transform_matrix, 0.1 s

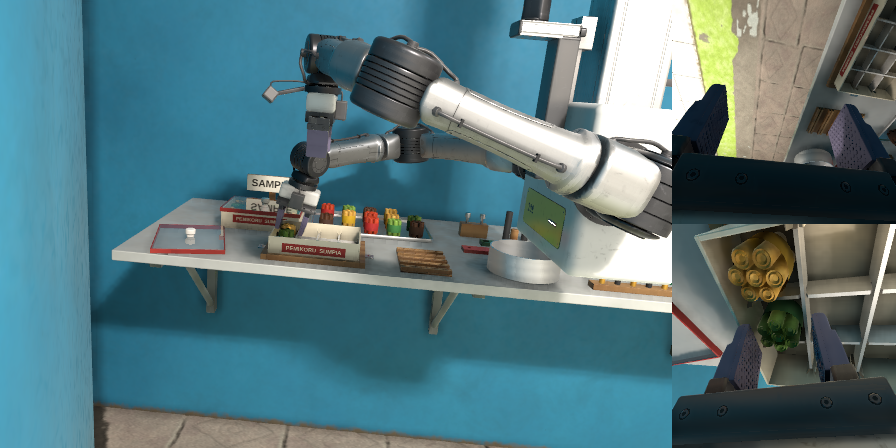R 584 -312 61, 21 -1 -98, -98 1 -21, 48. L 513 -71 286, 0 0 -100, 0 -100 0, 94. Base. Camera 443 997 407, 2 -97 -24, -100 -4 8
right matrix: -0.012 -0.977 0.212 0.584 -1.000 0.011 -0.006 -0.312 0.004 -0.212 -0.977 0.061; gripper: 0.048
left matrix: 1.000 0.000 0.000 0.513 0.000 -1.000 0.000 -0.071 0.000 0.000 -1.000 0.286; gripper: 0.094
base: 0.000 0.000 0.000

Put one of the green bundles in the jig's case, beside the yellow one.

right matrix: -0.012 -0.977 0.211 0.584 -1.000 0.011 -0.007 -0.312 0.004 -0.211 -0.977 0.061; gripper: 0.052
